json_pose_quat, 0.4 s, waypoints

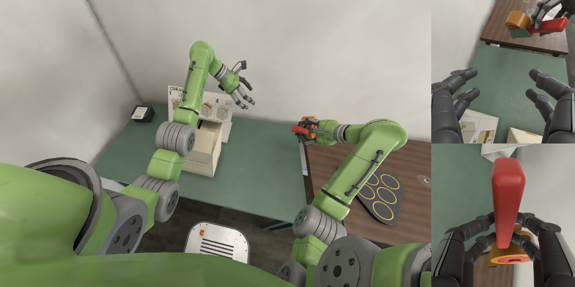R 574 -267 303, 57 41 -71, 76 8 65, 15, tips 18 -14 145, 18 17 146, -18 15 146, -18 -16 146. L 655 -14 380, 13 -73 -67, -98 -18 0, 76, tips 18 46 146, 18 -46 146, -18 -46 147, -18 46 147. Base. Head 12 55. Camera 105 14 787, 56 12 -82, 21 -98 0
{"right": {"position": [0.574, -0.267, 0.303], "rotation": [0.106, 0.572, 0.727, 0.364], "gripper": 0.015, "thumb": [0.018, -0.014, 0.145], "index": [0.018, 0.017, 0.146], "middle": [-0.018, 0.015, 0.146], "ring": [-0.018, -0.016, 0.146]}, "left": {"position": [0.655, -0.014, 0.380], "rotation": [0.261, 0.701, -0.586, 0.312], "gripper": 0.076, "thumb": [0.018, 0.046, 0.146], "index": [0.018, -0.046, 0.146], "middle": [-0.018, -0.046, 0.147], "ring": [-0.018, 0.046, 0.147]}, "base": [0.000, 0.000, 0.000], "head": [0.211, 0.962]}

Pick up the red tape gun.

{"right": {"position": [0.593, -0.282, 0.328], "rotation": [0.061, 0.724, 0.548, 0.415], "gripper": 0.000, "thumb": [0.018, 0.015, 0.128], "index": [0.018, -0.026, 0.118], "middle": [-0.018, -0.027, 0.117], "ring": [-0.018, 0.027, 0.118]}, "left": {"position": [0.654, -0.013, 0.380], "gripper": 0.077, "ring": [-0.018, 0.047, 0.147]}}
